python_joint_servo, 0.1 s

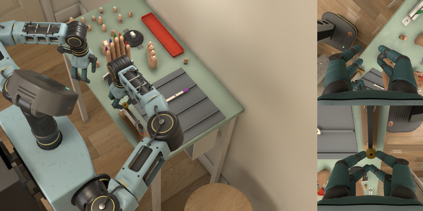R joints 96 -13 -101 75 99 -75 -91, 374 172 866, 0 8 -100, -100 3 0, 17, tips 18 -14 130, 19 19 130, -19 3 129, -19 -6 129. L joints 105 96 -104 137 90 -92 -104, 321 336 895, 0 0 -100, 82 57 0, 35, tips 19 25 131, 19 -26 131, -19 -26 131, -19 26 131. Torso joints 626. Base. Camera -35 -615 2227, 31 43 -85, 80 -59 -1
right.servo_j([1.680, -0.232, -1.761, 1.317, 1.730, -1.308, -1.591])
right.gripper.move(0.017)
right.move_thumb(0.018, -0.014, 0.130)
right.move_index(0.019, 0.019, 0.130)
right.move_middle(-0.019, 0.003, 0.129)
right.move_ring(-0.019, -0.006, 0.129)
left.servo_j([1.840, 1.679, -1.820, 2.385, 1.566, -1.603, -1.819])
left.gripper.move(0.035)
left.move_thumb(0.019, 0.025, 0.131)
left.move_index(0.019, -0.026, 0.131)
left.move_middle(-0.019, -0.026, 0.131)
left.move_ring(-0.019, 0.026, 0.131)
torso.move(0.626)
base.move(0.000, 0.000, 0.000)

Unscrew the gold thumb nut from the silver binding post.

right.servo_j([1.648, -0.228, -1.726, 1.315, 1.739, -1.359, -2.250])
right.gripper.move(0.002)
right.move_thumb(0.019, 0.007, 0.120)
right.move_index(0.019, -0.015, 0.111)
right.move_middle(-0.019, -0.023, 0.109)
right.move_ring(-0.019, 0.023, 0.109)
left.servo_j([1.841, 1.679, -1.819, 2.386, 1.568, -1.605, -1.819])
left.move_thumb(0.019, 0.026, 0.131)
